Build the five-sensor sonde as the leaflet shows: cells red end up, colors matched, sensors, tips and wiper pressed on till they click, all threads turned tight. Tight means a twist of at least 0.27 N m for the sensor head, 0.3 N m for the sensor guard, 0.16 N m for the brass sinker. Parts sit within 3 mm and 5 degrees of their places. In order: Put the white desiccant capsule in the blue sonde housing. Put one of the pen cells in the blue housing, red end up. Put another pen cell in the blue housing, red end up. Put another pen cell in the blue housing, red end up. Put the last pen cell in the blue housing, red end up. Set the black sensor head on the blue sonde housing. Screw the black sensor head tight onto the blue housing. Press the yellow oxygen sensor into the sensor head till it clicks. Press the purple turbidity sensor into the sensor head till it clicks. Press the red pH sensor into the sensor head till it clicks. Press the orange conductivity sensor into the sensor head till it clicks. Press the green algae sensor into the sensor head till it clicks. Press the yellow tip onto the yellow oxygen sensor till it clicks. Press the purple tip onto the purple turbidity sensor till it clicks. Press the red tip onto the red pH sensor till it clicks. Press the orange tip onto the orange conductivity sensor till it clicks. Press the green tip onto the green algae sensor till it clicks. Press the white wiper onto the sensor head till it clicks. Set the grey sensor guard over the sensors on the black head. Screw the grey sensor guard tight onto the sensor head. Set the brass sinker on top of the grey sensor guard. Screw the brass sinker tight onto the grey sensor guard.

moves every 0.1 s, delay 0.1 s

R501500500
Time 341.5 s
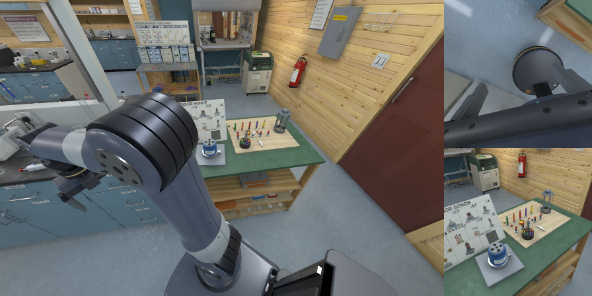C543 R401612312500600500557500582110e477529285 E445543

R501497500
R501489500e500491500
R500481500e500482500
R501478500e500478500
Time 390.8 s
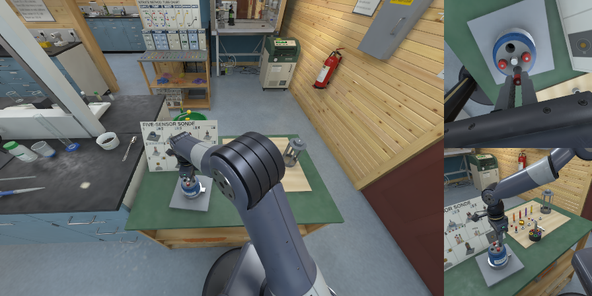C548 R464653338500600500511500599013e509550283 E533549

R501505500
R500504500
R500504500
R501505499
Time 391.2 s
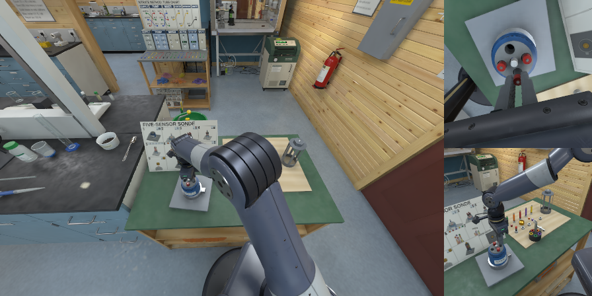C548 R464656338500600500511500599013e508551284 E533549

R501505499
R501505499
R501505499
R501505499
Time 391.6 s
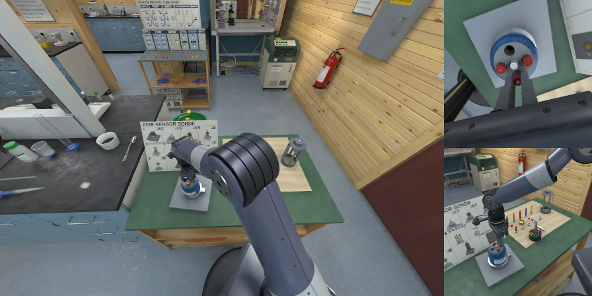C548 R464658338500600500511500599013e508551284 E533549

R501505500
R500505500
R500504499
R501502499
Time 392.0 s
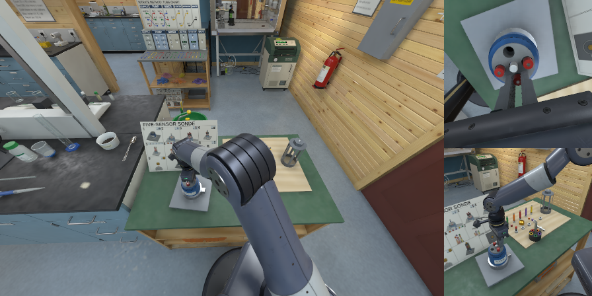C548 R464661338500600500511500599013e507553285 E533549

hold
hold
R501500499500500500510
R501499499500500500508
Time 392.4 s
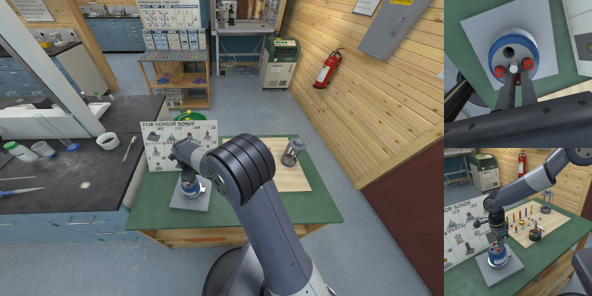C548 R464661338500600500511500599013e507553285 E533549

hold
hold
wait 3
R501489500
R502477500500500500509
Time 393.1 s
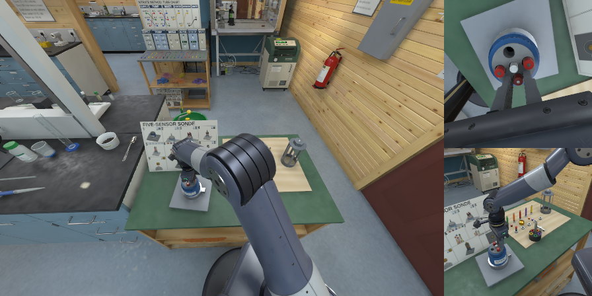C548 R464661338500600500511500599021e507553285 E533549

R507471501
R515472504
R530481509
R543493513
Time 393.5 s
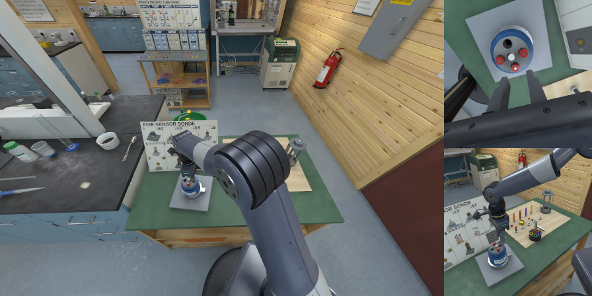C548 R467650339500600500511500599030e512548282 E533549

R547504514
R548509515
R546511515
R546512518
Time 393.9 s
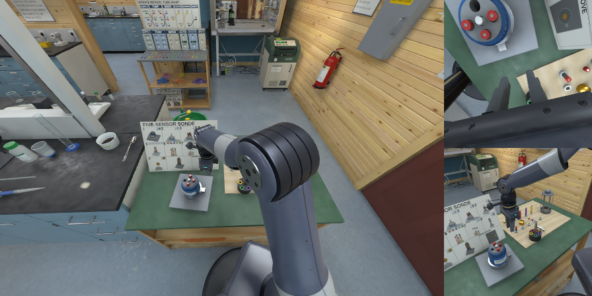C548 R486650346500600500511500599030e521545284 E533549

R544513522
R540514527
R531513534
R523514539
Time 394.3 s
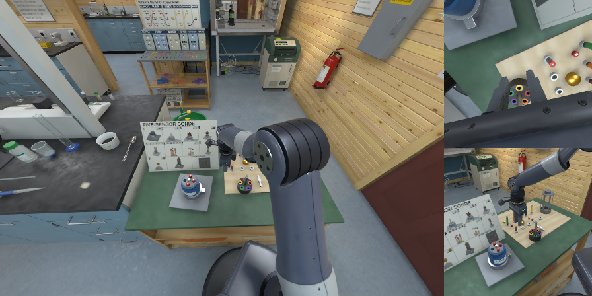C548 R505656356500600500511500599030e528548292 E533549

R517521537
R512528530
R507531518
R502528507
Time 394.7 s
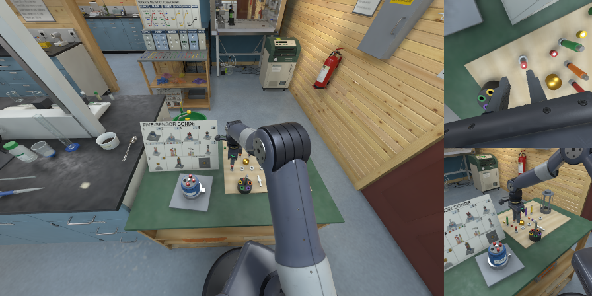C548 R513666372500600499511501599030e531560304 E533549

R500517500
R500505499
hold
hold
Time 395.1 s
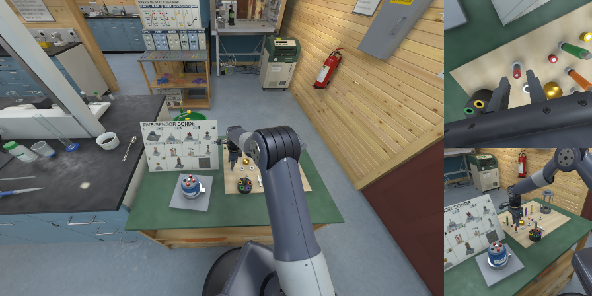C548 R513674374500600500511500599030e530565308 E533549

hold
hold
hold
R500498498
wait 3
R500506499
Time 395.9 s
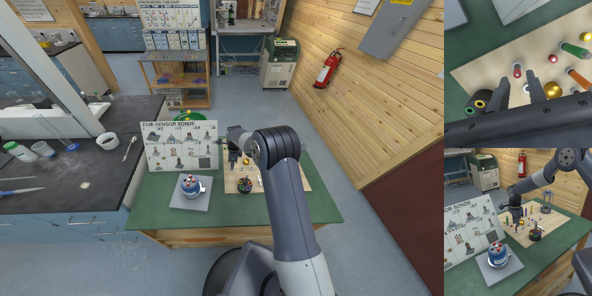C548 R513673374500600500511500599030e530565307 E533549

R500512499
R500514499
R500512498
R500507498
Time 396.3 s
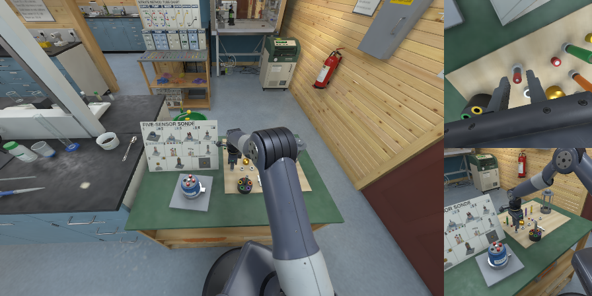C548 R513679374500600500511500599030e530567309 E533549

hold
hold
R500499499500500500470
hold
hold
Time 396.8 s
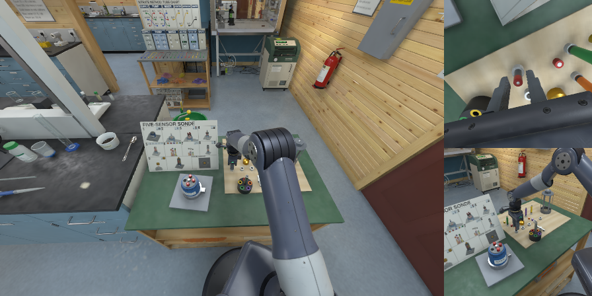C548 R513680374500600500511500599026e530569310 E533549

hold
hold
hold
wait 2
R501488498
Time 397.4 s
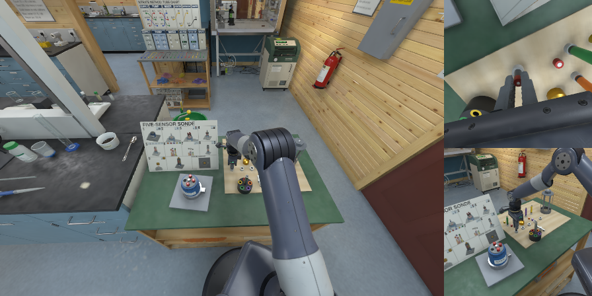C548 R513680374500600500511500599013e529569309 E533549

R500477494
R498473481
R495476466
R493478458
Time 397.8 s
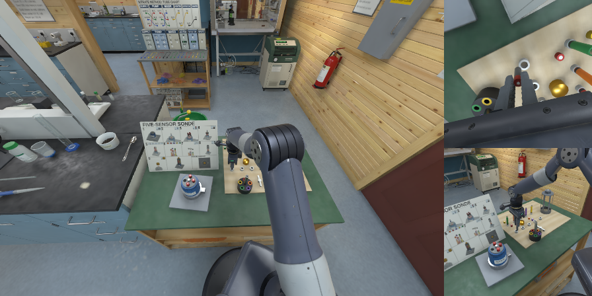C548 R512671368500600500511500599013e530562305 E533549

R490481455
R483481456
R477479460
R469478468
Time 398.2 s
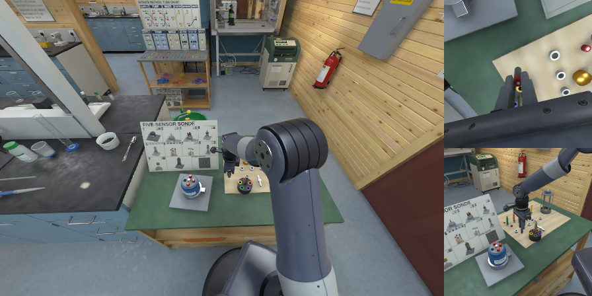C548 R506663349501600501511499599013e528549292 E533549

R463477476
R458477484
R455478490
R454479496
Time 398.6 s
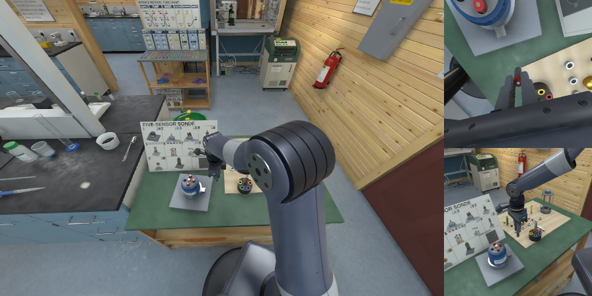C548 R489653340501600500511500599013e523543282 E533549

R454480499
R453482500
R454485500
R453491500500499501500
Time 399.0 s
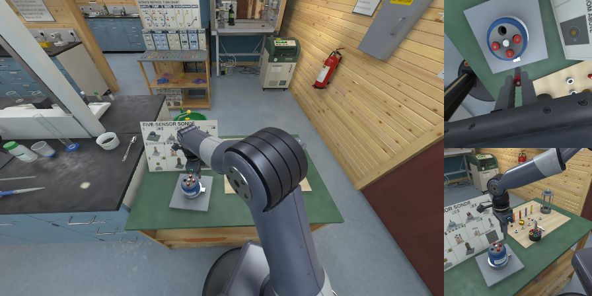C548 R469645339501600500511500599013e515545281 E533549

R457500499
R471513499
R487522500
R498516500
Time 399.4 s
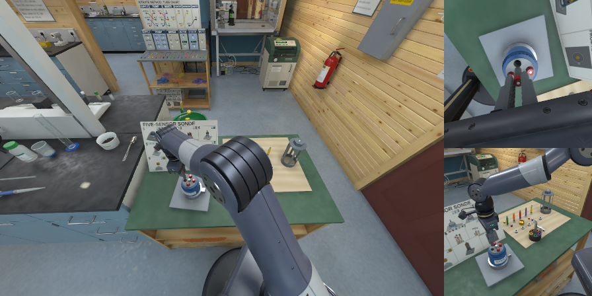C548 R453647339501600500510500600013e505552283 E533549

R501505499
hold
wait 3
R501500500
hold
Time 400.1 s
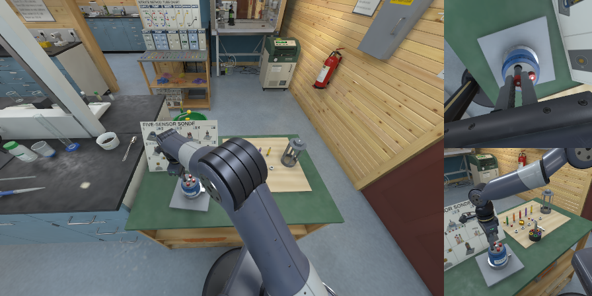C548 R453650339500600500510500600013e504554284 E533549

hold
R502499500
hold
hold
R500500499
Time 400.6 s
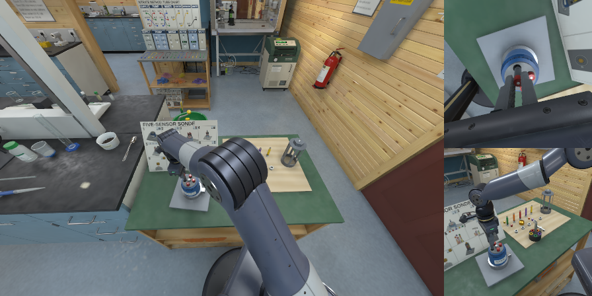C548 R453650340500600500510500600013e504554284 E533549

R500503499
R500505499
R501505499
R501505499
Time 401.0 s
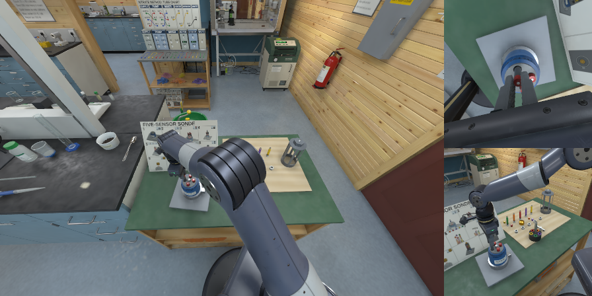C548 R453652339500600500510500600013e503554284 E533549

R501505500
R501505500
R501505499
R501505499
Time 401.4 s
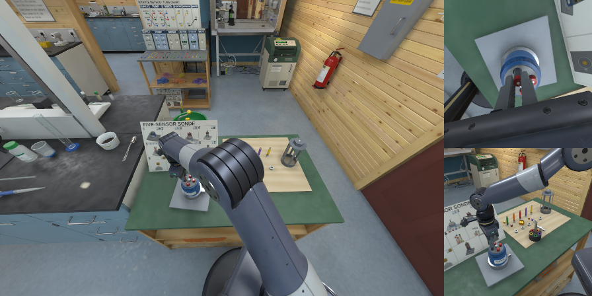C548 R453655339500600500510500600013e503555285 E533549

R501505499
R501505499
R501505500
R501505500
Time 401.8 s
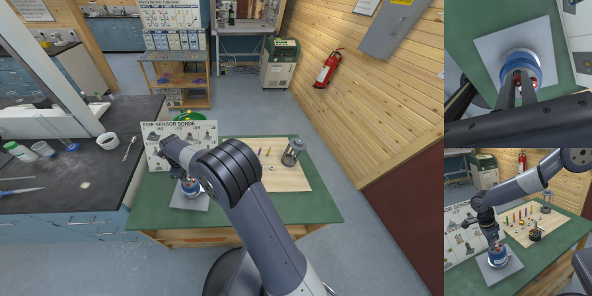C548 R453657339500600500510500600013e502556285 E533549

R501505499
R501505499
R501505500
R501505500
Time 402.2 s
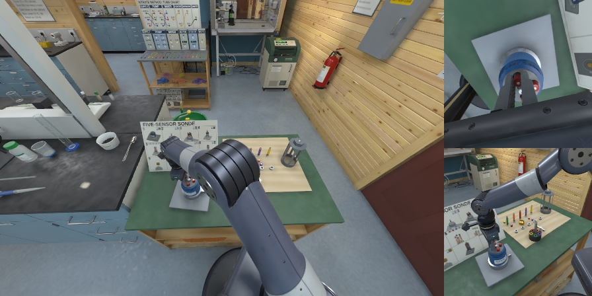C548 R453660339500600500510500600013e502557286 E533549

R501503499
R501501499
hold
hold
R501500500500500500510
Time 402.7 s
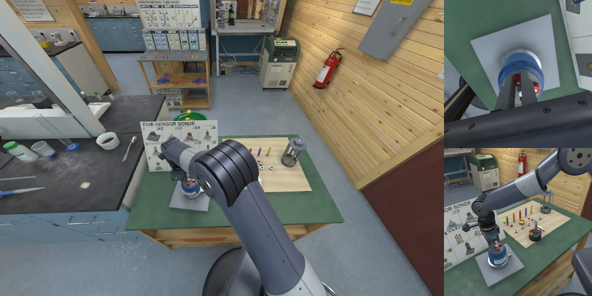C548 R453661339500600500510500600013e501558286 E533549

R501500500500500500508
R501499500
hold
hold
hold
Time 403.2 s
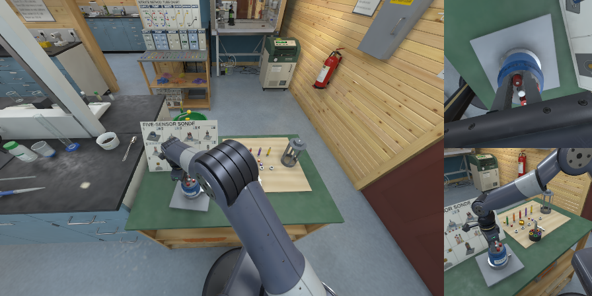C548 R453661340500600500510500600021e501558287 E533549

R500487499
R502476499500499500513
R513474502500494500500
R525477505500489500500
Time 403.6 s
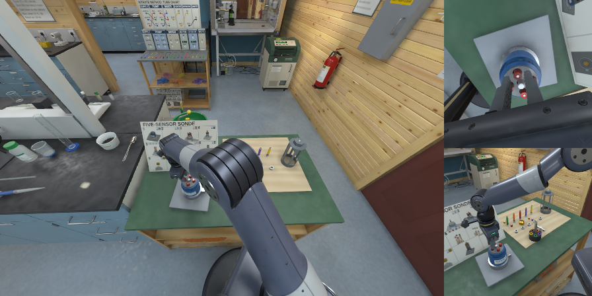C548 R454654340500600500508500600028e503556285 E533549

R535484507500485500500
R542491508500482500500
R545495508500482500500
R547496509500482500500
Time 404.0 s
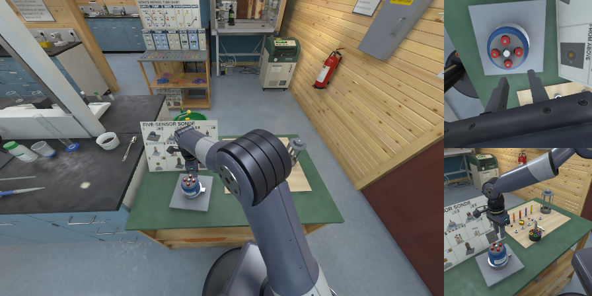C548 R470649343500600500484500599034e512549284 E533549

R547497509500482499500
R546498509500482499500
R546498508500482500500
R546497508500482500500
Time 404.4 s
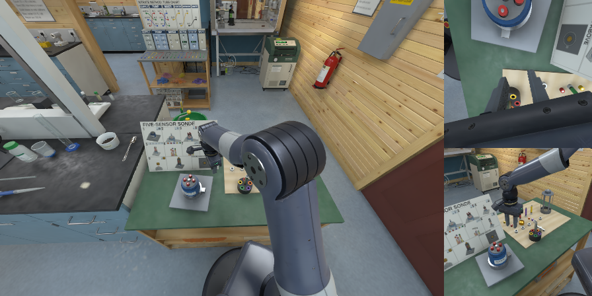C548 R490648348500600500458500591034e522544284 E533549

R546497509500482500500
R545497509500482499500
R546499509500482499500
R544504508500482500500
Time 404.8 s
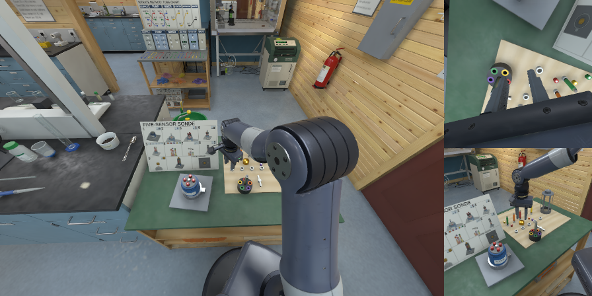C548 R510647352500600500434500575034e531542285 E533549

R532512505500486500500
R519518503500491499500
R508514501500495499500
R503505499
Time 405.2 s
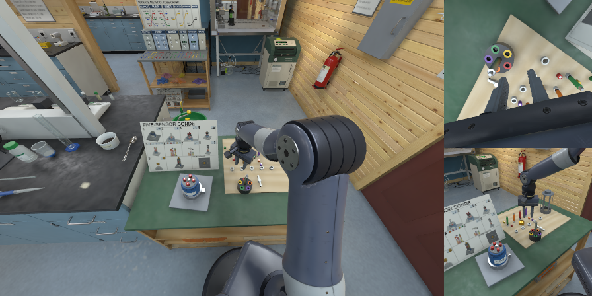C548 R522653355500600500422500562034e536544288 E533549

hold
hold
hold
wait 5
R501498497501512500500
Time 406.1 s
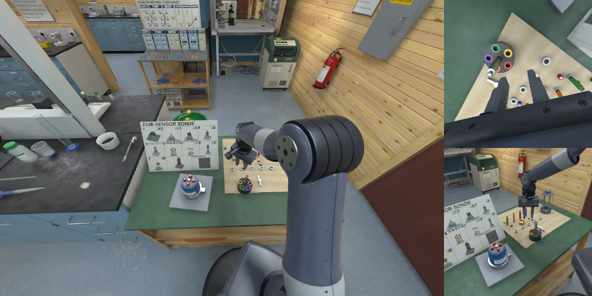C548 R522653355501600500421501561034e536544289 E533549

R503497495501525500500
R504496494500529500500
R504496494500529501500
R503496494500528500500
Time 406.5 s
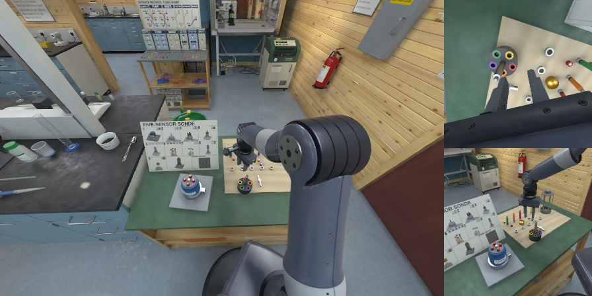C548 R523652353500600500447500585034e537543287 E533549

R504496495500528500500
R504496495500528500500
R504496494500529500500
R503496494500529500500
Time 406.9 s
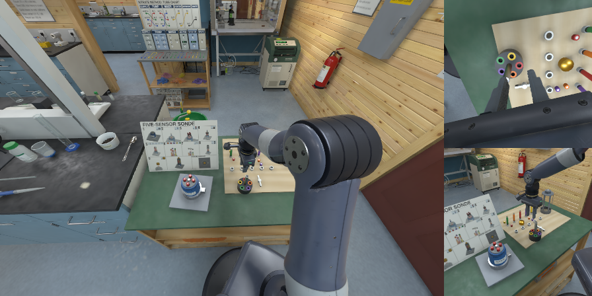C548 R524651351500600500488500599034e538541285 E533549

R504497495500528500500
R504497495500528500500
R504497494501528500500
R503497494501528500500
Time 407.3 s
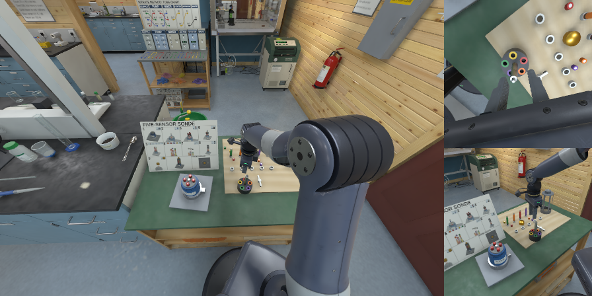C548 R526650349500600500531500595034e539540283 E533549

R504497494500528500500
R504498494500529500500
R504498494500529500500
R504499494500528500500
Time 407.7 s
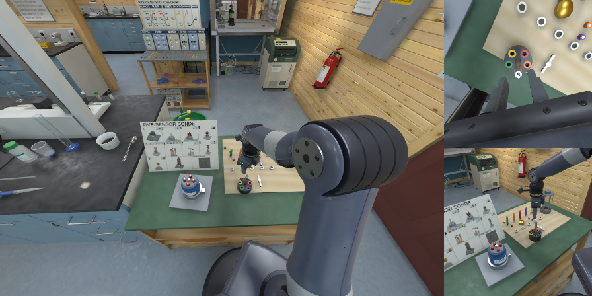C548 R527649347500600500569500573034e540538281 E533549

R504500494500528500500
R503502495500529500500
R503504496500528500500
R502509497500523500500
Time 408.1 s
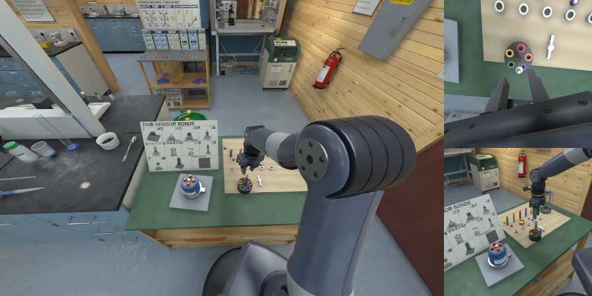C548 R529650345500600500593500537034e540538280 E533549

R502511498500516500500
R501508499500509500500
hold
hold
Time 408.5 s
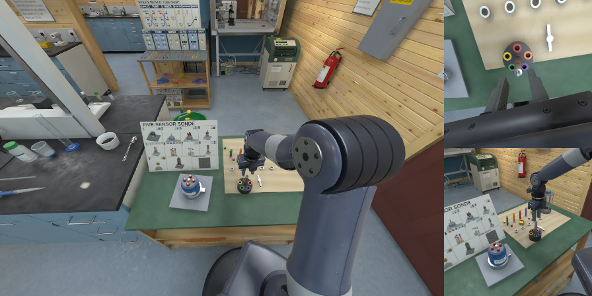C548 R529653344500600500599500516034e540539282 E533549

hold
R501510499
R501520499
R501523499
R501522499
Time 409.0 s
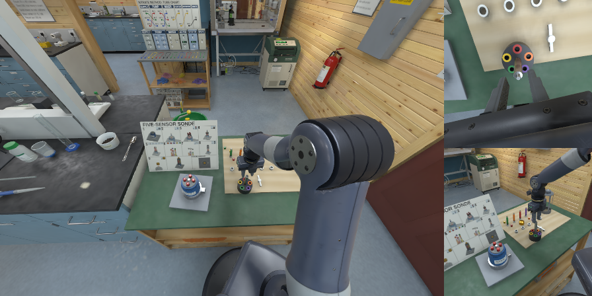C548 R529658345500600500599500516034e540541285 E533549

R501521499
R500519499
R500512499
hold
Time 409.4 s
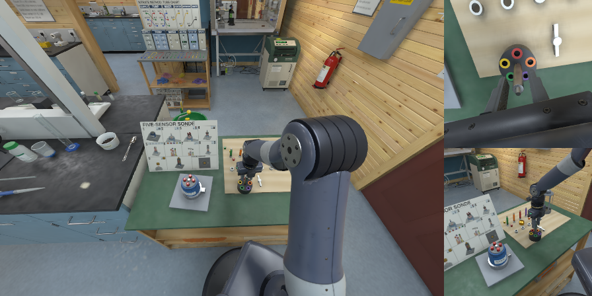C548 R529668345500600499599500516034e539545291 E533549

hold
R501499499501500500466
hold
hold
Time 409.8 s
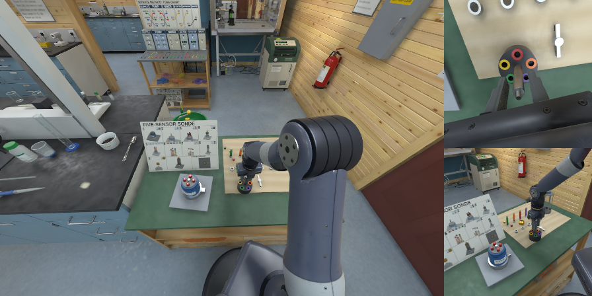C548 R529669345500600500599500516034e539545291 E533549

hold
hold
hold
hold
